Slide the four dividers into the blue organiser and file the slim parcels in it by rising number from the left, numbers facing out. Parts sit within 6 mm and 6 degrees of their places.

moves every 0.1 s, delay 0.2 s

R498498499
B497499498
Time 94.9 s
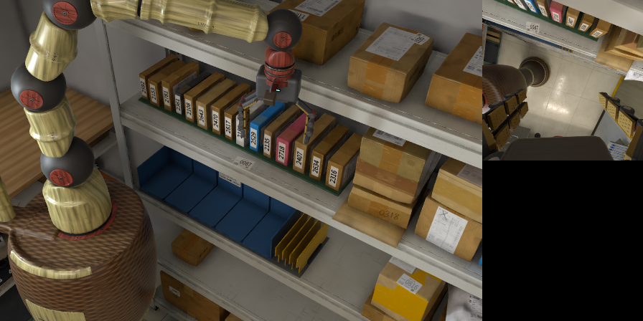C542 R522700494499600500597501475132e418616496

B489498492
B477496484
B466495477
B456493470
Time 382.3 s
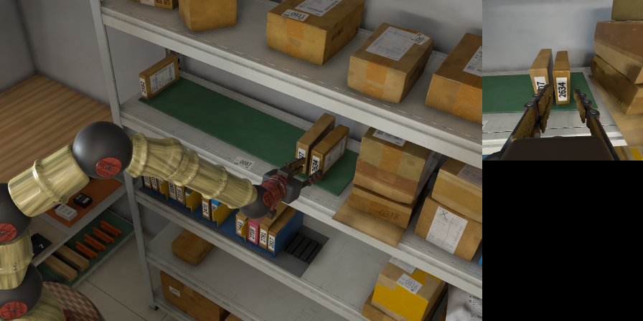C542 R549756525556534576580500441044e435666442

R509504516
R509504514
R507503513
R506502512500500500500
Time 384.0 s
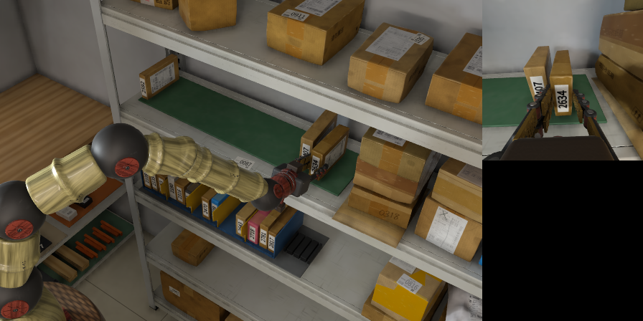C542 R556760534555534576581501441037e441671447

R484492481
R476490469
R470490461
R467492457
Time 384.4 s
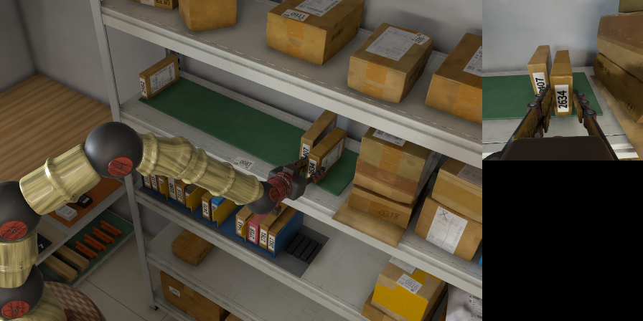C542 R550758527556534576580500441037e436666443

R467493457
R468494457
R468496456
R468496456500499500500
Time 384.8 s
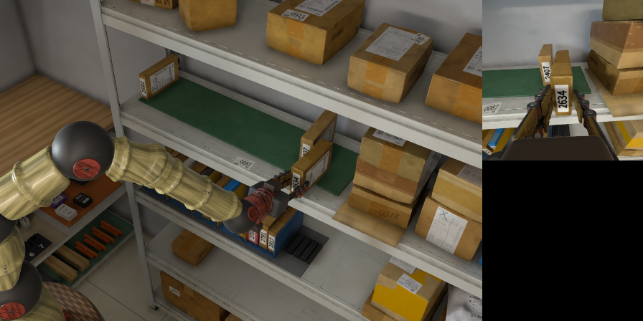C542 R536756508556534576580500441037e425659433

R467497456500498500500
R465504460500498500500
R464513469499498500500
R465526488
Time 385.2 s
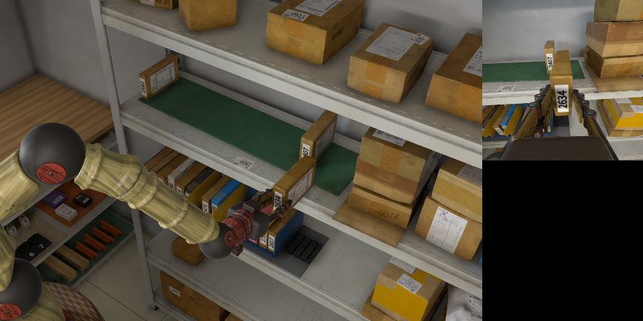C542 R521757488554535577582500442037e416654425

R468536506500499500500
R470542516
R471543518
R470542517
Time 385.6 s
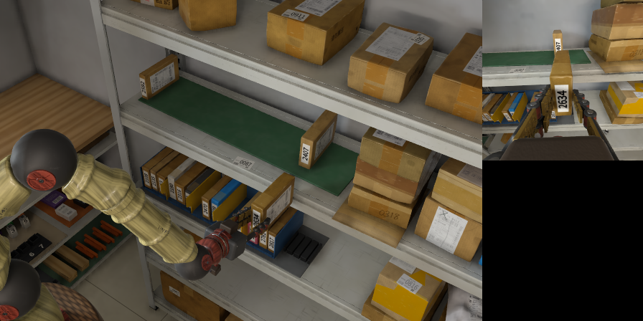C542 R508773491553535577582500443037e417658426

R470541516
R470541517
R470542518
R470542518
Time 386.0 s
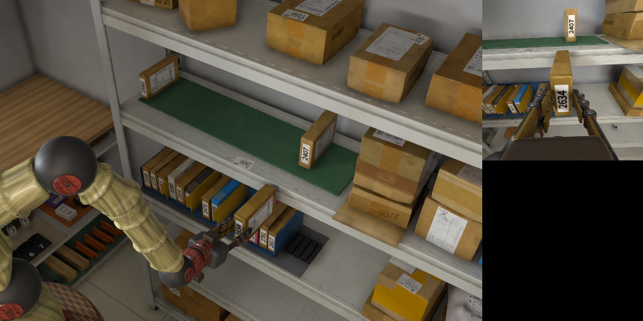C542 R496791498553535577582500443037e422668432

R471542517
R471542517
R471542517
R471542517
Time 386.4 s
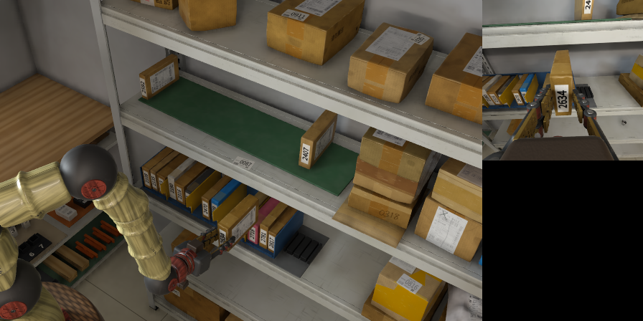C542 R486807505553535577582500443037e428681442

R471542518
R471542518
R471542518
R471542517
